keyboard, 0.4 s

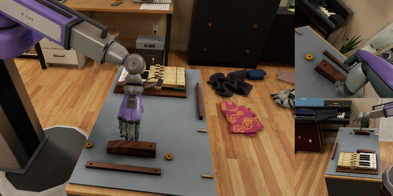R -38 552 525, -1 100 1, -11 1 -99, 47, tips 15 17 122, 21 79 123, 4 78 122, -12 79 119, -27 81 107. Base. Camera 663, 0 61 79, 100 0 0

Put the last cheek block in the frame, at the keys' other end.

> a3 f23 s11
